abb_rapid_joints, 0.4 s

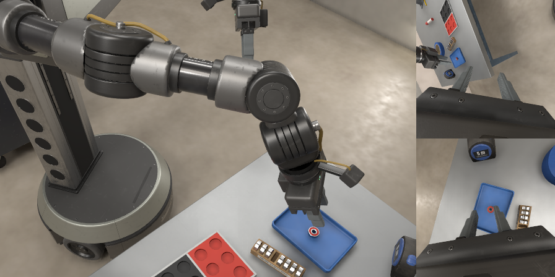R joints 101 24 -118 37 -57 21 115, 781 -393 929, 41 5 -91, -4 -100 -7, 36. L joints 126 -1 -130 90 -15 17 -148, 578 -110 1020, 21 -54 -81, -19 79 -58, 57. Torso joints 657. Camera 687 -825 1554, -18 65 -74, 96 27 0
T_ROB_R: MoveAbsJ [100.8,24.3,-118.4,37.4,-57.2,20.5,115.2], vmax, fine, tool0;
T_ROB_R: g_MoveTo 35.6;
T_ROB_L: MoveAbsJ [125.6,-1.3,-129.6,89.8,-15.3,16.9,-147.7], vmax, fine, tool0;
T_ROB_L: g_MoveTo 57.1;
Set_torso [656.6];

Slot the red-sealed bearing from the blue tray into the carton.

T_ROB_R: MoveAbsJ [98.7,18.3,-124.2,26.8,-56.1,24.5,113.1], vmax, fine, tool0;
T_ROB_L: MoveAbsJ [123.9,-0.9,-129.3,89.8,-14.1,13.2,-147.3], vmax, fine, tool0;
T_ROB_L: g_MoveTo 54.2;
